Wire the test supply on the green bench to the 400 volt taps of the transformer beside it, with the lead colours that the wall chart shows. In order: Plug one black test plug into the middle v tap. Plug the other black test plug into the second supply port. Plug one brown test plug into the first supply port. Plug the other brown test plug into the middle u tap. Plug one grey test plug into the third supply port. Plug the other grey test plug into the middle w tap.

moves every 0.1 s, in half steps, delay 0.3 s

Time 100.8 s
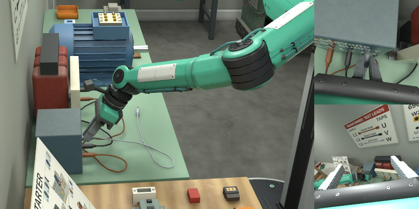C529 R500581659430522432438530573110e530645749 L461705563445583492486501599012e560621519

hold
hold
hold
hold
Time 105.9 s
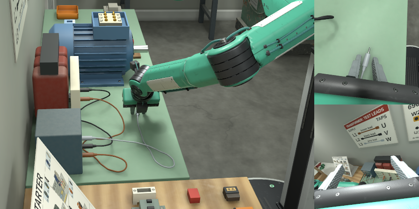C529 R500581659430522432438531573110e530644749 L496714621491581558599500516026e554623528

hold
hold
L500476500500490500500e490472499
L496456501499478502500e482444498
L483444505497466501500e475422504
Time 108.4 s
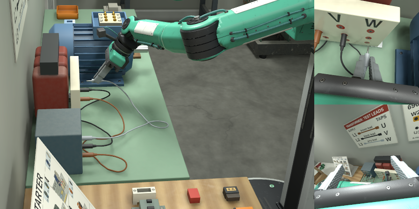C529 R500581659430522432438531573110e530644749 L460696636442581493488501599012e539625564

hold
L496498499502498501500
L489500496
L487500495502498501500
L487498495
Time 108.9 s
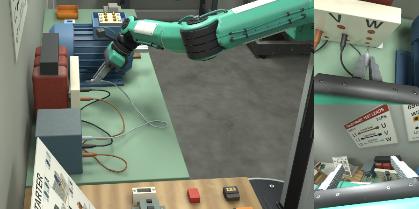C529 R500581659430522432438531573110e530644749 L460696636442581492487501599012e538625565

L489496496
L489496496
L490498499
L488498498
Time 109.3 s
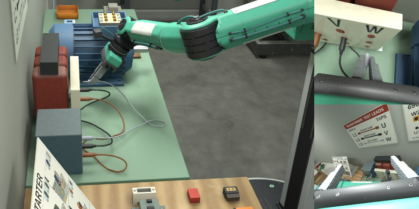C529 R500581659430522432438531573110e530644749 L457696636442581492486500599012e538625566

L489498496
L485496495
L484498496
L484498496
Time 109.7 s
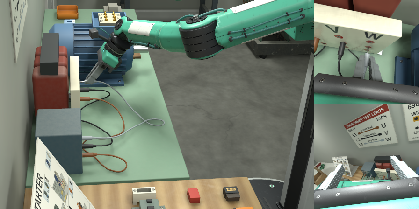C529 R500581659430522432438531573110e530644749 L454696635443581492486500599012e538625567

L484498496
L482498496
L479498494
L479498494
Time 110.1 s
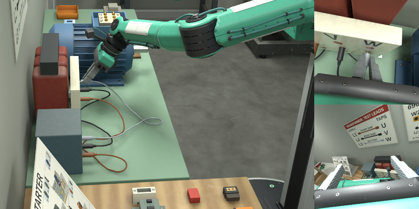C529 R500581659430522432438531573110e530644749 L451696635443582492486500599012e538625569

L477498494501500504500
hold
hold
L492498497
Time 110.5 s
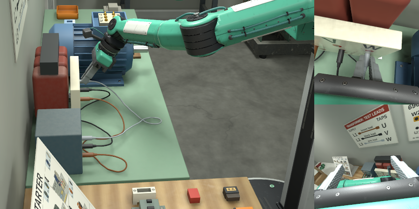C529 R501581659430522432438530573110e530644749 L450696635444583492486500599012e538625571

L504498499
L508498501
hold
hold
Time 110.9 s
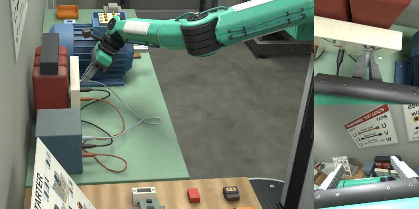C529 R500581659430522432438531573110e530645749 L450696635444583492485500599012e538625570

hold
hold
hold
L504498499
